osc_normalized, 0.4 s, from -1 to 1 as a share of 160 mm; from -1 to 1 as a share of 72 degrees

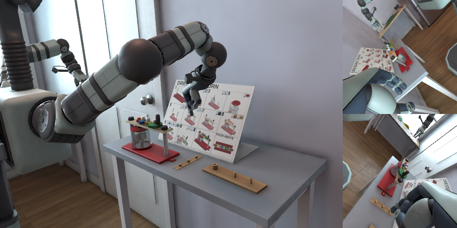R 421 -347 235, -2 -1 -100, 23 97 -2, 0, tips 18 37 67, 15 39 104, 5 37 63, -8 33 55. L 415 375 229, 1 0 -100, -17 99 0, 25, tips 13 -20 104, 20 -58 105, 5 -58 105, -8 -34 55. Base. Camera -184 -902 469, 66 70 -27, 72 -69 -7

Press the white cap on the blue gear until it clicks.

[-0.024, -0.180, 0.026, 0.003, 0.004, 0.036, 1.00, 0.000, 0.000, 0.000, 0.000, 0.000, 0.000, 0.000, 0.000, 0.000, 0.000, 0.000, 0.000, 0.000, 0.000, 0.000, 0.000, 0.000, 0.000, 0.39, 0.000, 0.000, 0.000, 0.000, 0.000, 0.000, 0.000, 0.000, 0.000, 0.000, 0.000, 0.000, 0.000, 0.000, 0.000]
